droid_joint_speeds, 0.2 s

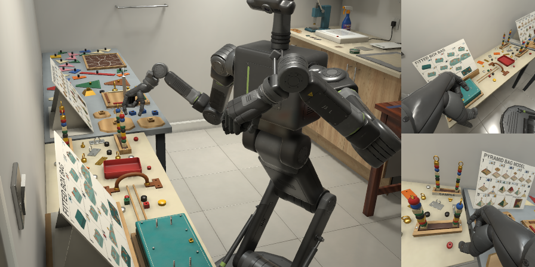R joints -21 23 77 114 50 -87 11, 173 -624 120, 30 19 -93, 58 -81 2, 30, tips 15 16 125, 15 78 125, 6 44 74, -10 40 66, -21 39 58. L joints 75 52 -39 99 103 -91 15, 428 202 376, -27 -28 -92, -76 65 2, 29, tips 15 -16 124, 15 -78 125, 6 -44 74, -10 -41 66, -22 -39 59. Torso joints 344. Base. Camera 1233 872 826, -64 -65 -41, -71 70 1

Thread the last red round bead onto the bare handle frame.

[0.15, -0.74, -0.26, 0.26, -0.80, 0.46, 0.45, 0.69, 0.000, 0.000, 0.000, 0.000, 0.000, 0.000, 0.000, 0.000, 0.000, 0.000, 0.000, 0.000, 0.000, 0.000, 0.000, 0.00, 0.00, 0.00, 0.00, 0.00, 0.00, 0.00, 0.69, 0.000, 0.000, 0.000, 0.000, 0.000, 0.000, 0.000, 0.000, 0.000, 0.000, 0.000, 0.000, 0.000, 0.000, 0.000, 0.000, 0.000, 0.000, 0.00]
